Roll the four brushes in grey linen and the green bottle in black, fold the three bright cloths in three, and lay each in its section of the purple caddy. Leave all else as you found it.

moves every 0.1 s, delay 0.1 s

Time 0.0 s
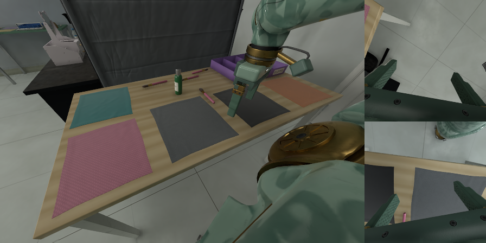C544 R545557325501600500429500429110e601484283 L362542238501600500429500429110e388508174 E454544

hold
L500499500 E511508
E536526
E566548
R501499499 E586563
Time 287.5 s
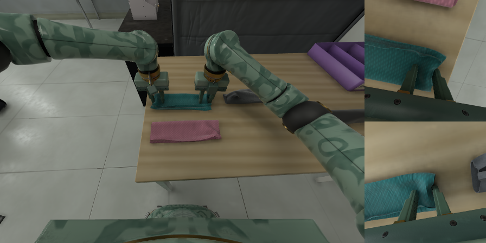C557 R524598337496600501600504500029e580565294 L474598337504600500400504500029e414521300 E500557

R497502500
L502503500
hold
hold
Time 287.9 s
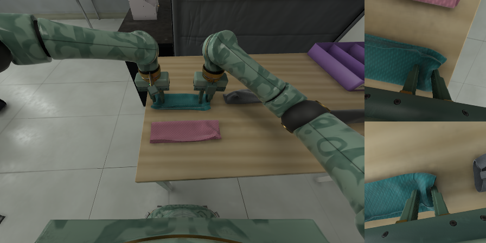C557 R523598337497600501600503500025e579565294 L475598337504600501400504500025e415521300 E500557

R499502500
hold
R500502500499500500495 L500503499500500501495
R499502499 L501503499
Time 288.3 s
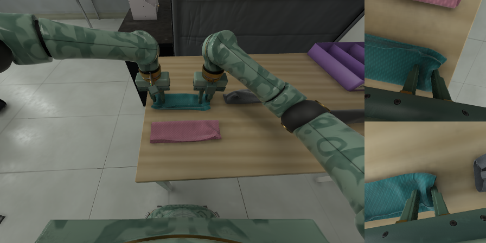C557 R523598337497600501600503500025e579565294 L475598337504600500400504500025e415521300 E500557

R497502499500500500490 L502504500499500500495
R497502500 L503504500499500500500
R498502500500501500497 L502504500500500501496
R498502500 L503504500
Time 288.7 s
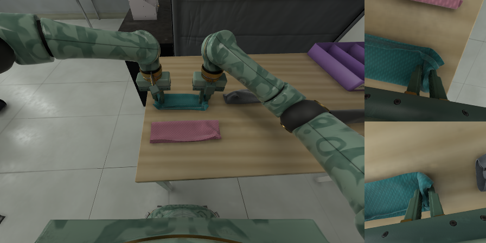C557 R522598337497600500600503500014e578565294 L476598337503600500400503500015e416521300 E500557

R497502500500500500493 L503504499500500500493
R496502500500500500493 L503504499500500500493
R497502500500500500494 L503504500500500500494
R498502500499500500494 L502504500499500500495
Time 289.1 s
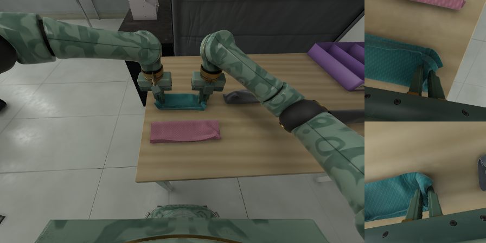C557 R521598337497600501600503500012e577565295 L477598337503600501400503500011e417521301 E500557

R499502500499500500494 L501504499499500500495
L501504499500500500495
L501504500500500500495
hold
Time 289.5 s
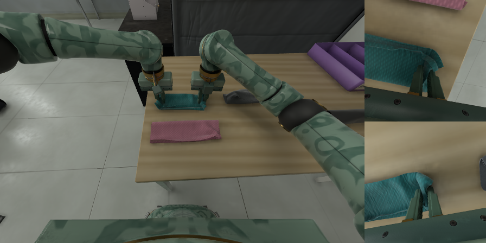C557 R521598337497600500600503500011e577564295 L477598337503600500400503500010e417521301 E500557

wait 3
R499500499 L500502499
R499498499 L501499499
R499494500 L501495500
R500489500 L501490499
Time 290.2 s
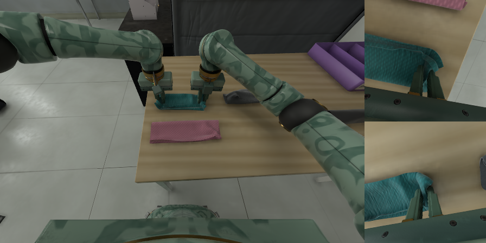C557 R521598337497600500600503499011e577564295 L477597337503600500400503500005e417521300 E500557

R500483499 L500483499
R500478499 L500478499
R499470499500499500500 L500470500500500500490
R500463499 L500463499
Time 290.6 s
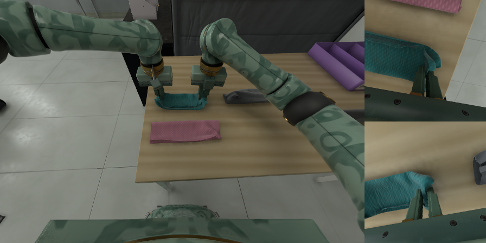C557 R521590337497600500600503499011e578555297 L478589337503600500400503500005e416515299 E500557

R500456499 L500456499
R500454499 L500455499
R500470499 L500471499
hold
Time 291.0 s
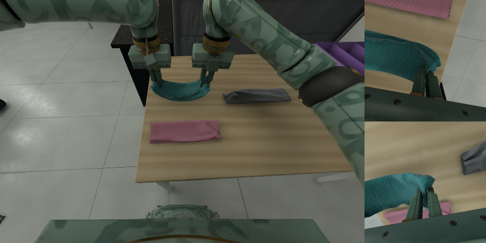C557 R521573337497600500600503500011e579543300 L478573337503600500400503500004e416508297 E500557

R500500500e501496500
hold
hold
hold
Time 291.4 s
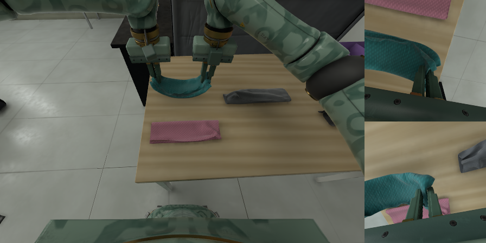C557 R521571337497600500600503500011e580540300 L478571337503600500400503500004e417506297 E500557

hold
L500500500
L500500500
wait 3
B500499500
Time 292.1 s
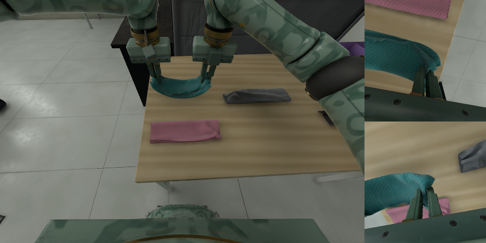C557 R521571337496600500600504500011e580540300 L478571337503600500400503500004e417507297 E500557

B501496499
B502491499
B503486499
B505481498
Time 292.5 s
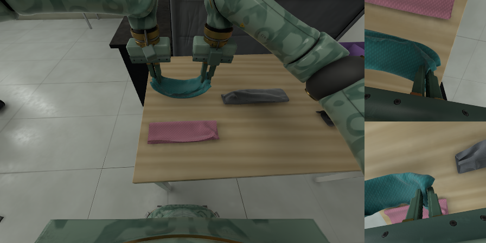C557 R521571337497600500600503500011e580540300 L478571337503600500400503500004e417507297 E500557

B506476497
B506471497
B507467496
B508462495
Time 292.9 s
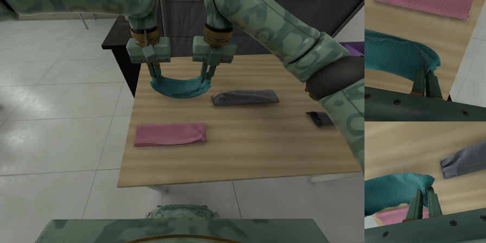C557 R521571337497600500600503500011e578540300 L478571337503600500400503500004e415507296 E500557

B509458495
B510454495
B511450495
B512446494
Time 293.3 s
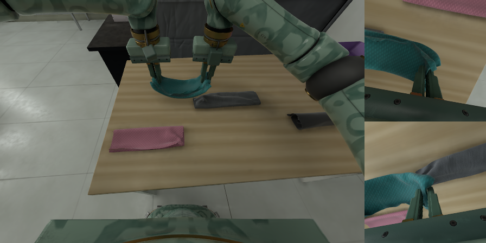C557 R521571337497600500600503500011e577540300 L478571337503600500400503500004e414507296 E500557

B513443493
B513441493
B514437493
B514435493
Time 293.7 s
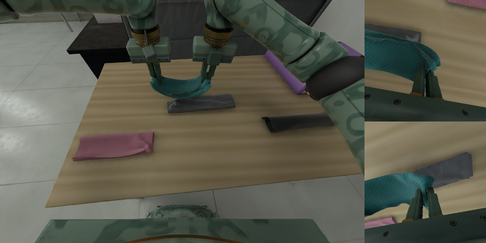C557 R521571337497600500600503500011e580540300 L478571337503600500400503500004e417507297 E500557

B514433492
B515432492
B516429492
B515428492
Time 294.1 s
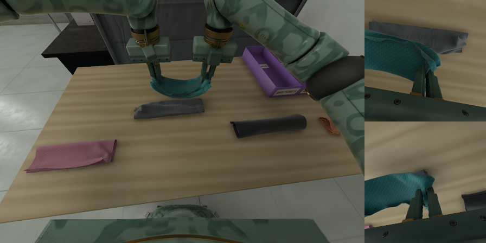C557 R521571337497600500600503500011e580540300 L478571337503600500400503500004e417507297 E500557

B515428492
B516428491
B516427492
B516428492
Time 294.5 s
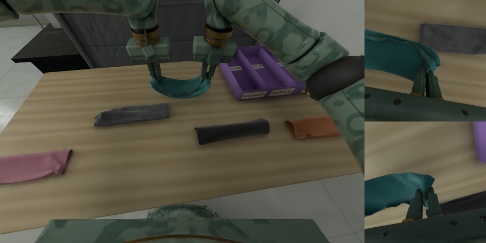C557 R521571337496600500600504500011e580540300 L478571337503600500400503500004e417507296 E500557

B516428492
B515429492
B515431492
B515432492
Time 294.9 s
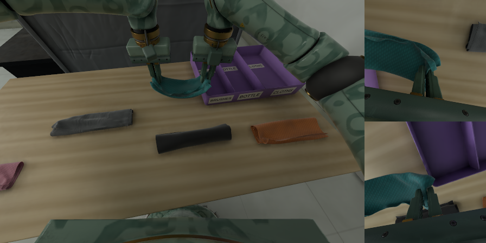C557 R521571337496600500600504500011e575540300 L478571337503600500400503500004e413507295 E500557

B514434492
B514436493
B514438493
B513441493
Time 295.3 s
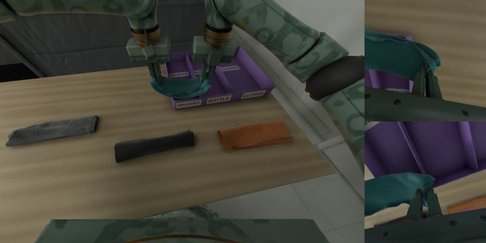C557 R521571337496600500600504500011e576540300 L478571337503600500400503500004e413507296 E500557

B512445494
B511448494
R499499499501500499500 B510451494
B510455495
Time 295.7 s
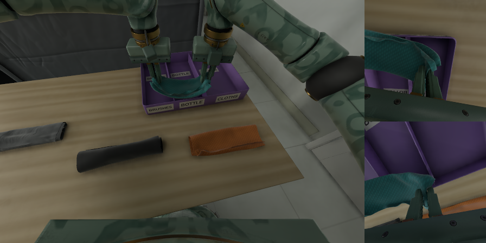C557 R521571337497600500600503500011e579540300 L478571337503600500400503500004e417507297 E500557

B509460495
B508464496
B507468497
B506473497
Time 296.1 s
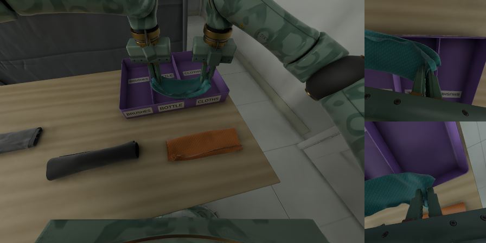C557 R521571337497600500600503500011e578540300 L478571337503600500400503500004e415507296 E500557

B505478497
B504482498
B503487499
B502492499
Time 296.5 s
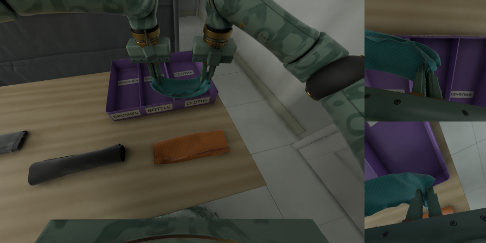C557 R521571337497600500600503500011e579540300 L478571337503600500400503500004e416507296 E500557

hold
hold
B500499500
B500498500
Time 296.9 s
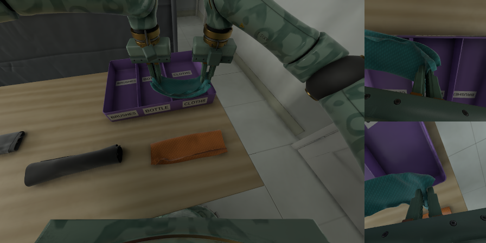C557 R521571337497600500600503500011e580540300 L478571337503600500400503500004e417507297 E500557

B501497500
B501496499
B501495499
B501495499
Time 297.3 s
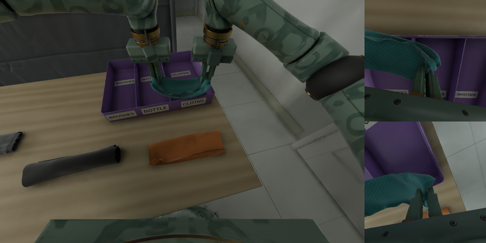C557 R521571337497600500600503500011e579540300 L478571337503600500400503500004e417507296 E500557

B501494500
B502493500
B502492499
B502491499
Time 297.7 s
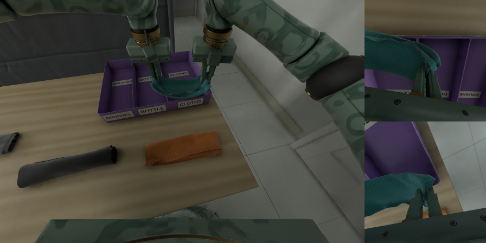C557 R521571337497600500600503500011e579540300 L478571337503600500400503500004e416507296 E500557

B502491499
B502491499
B502490499
B502490499
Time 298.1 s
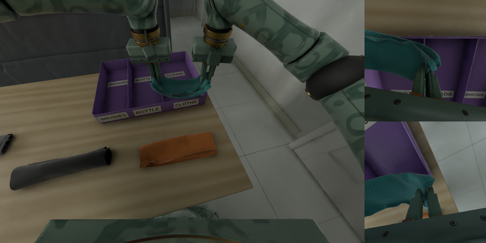C557 R521571337497600500600503500011e579540300 L478571337503600500400503500004e416507296 E500557

B502490498
B503490498
B503489499
B502489499
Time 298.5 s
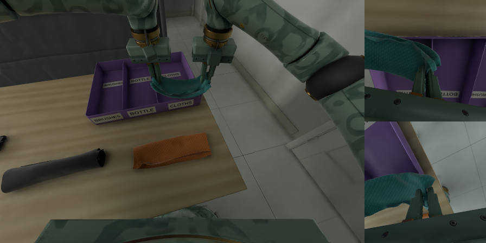C557 R521571337497600500600503500011e580540300 L478571337503600500400503500004e417507296 E500557

B502490499
B502490499
B502490499
B502490499
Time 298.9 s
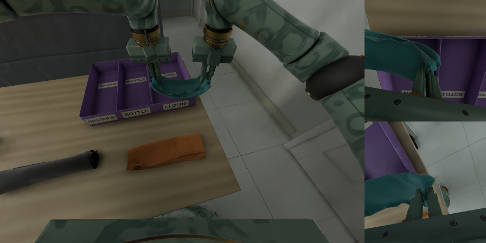C557 R521571337497600500600503500011e579540300 L478571337503600500400503500004e416507296 E500557

B502491499
B502491499
B502492499
B502493499
